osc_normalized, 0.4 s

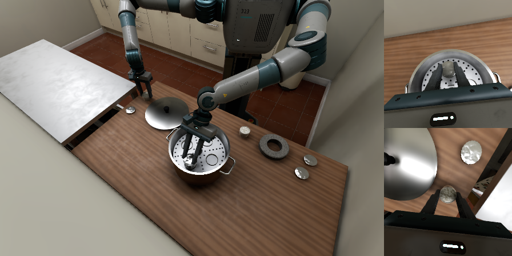R 276 -591 835, 0 0 -100, -18 -98 0, 51. L 732 -232 944, 45 -21 -87, -43 -90 0, 36. Base. Camera 1054 -147 1586, -59 -12 -80, -16 99 -4

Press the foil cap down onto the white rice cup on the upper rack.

[-0.002, 0.001, 0.001, 0.000, 0.000, 0.000, 0.23, -0.004, 0.001, -0.096, 0.000, 0.000, 0.000, 0.44, 0.000, 0.000, 0.000]
